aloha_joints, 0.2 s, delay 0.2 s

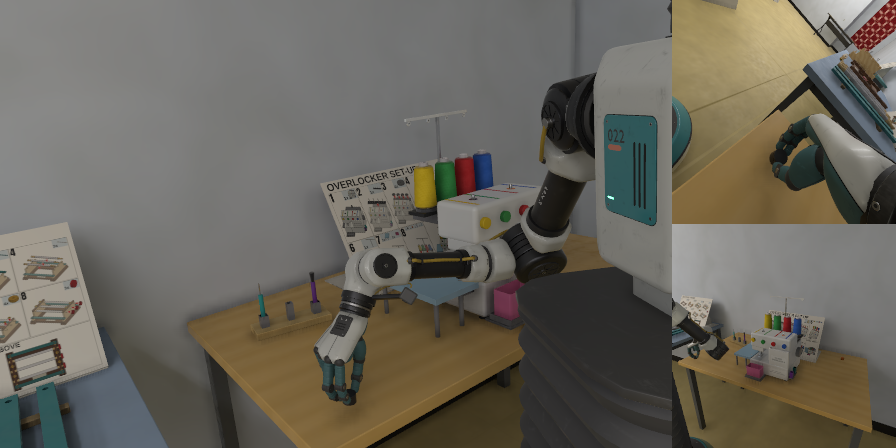R joints -6 37 111 59 -68 -37, 391 -303 761, 1 0 -100, 67 74 0, 18, tips 15 31 124, 23 64 125, 6 64 124, -9 41 57, -21 41 52. Torso joints 332. Base. Camera 405 499 1277, -3 -97 -25, -99 6 -10
[-0.097, 0.649, 1.942, 1.024, -1.192, -0.654, 0.18, 0.015, 0.031, 0.124, 0.023, 0.064, 0.125, 0.006, 0.064, 0.124, -0.009, 0.041, 0.057, -0.021, 0.041, 0.052, 0.332, 0.000, 0.000, 0.000]

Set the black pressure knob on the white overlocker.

[0.009, 0.957, 1.998, 1.365, -1.270, -0.690, 0.03, 0.018, 0.058, 0.113, 0.021, 0.049, 0.120, 0.005, 0.052, 0.119, -0.010, 0.042, 0.056, -0.021, 0.042, 0.051, 0.332, 0.000, 0.000, 0.000]
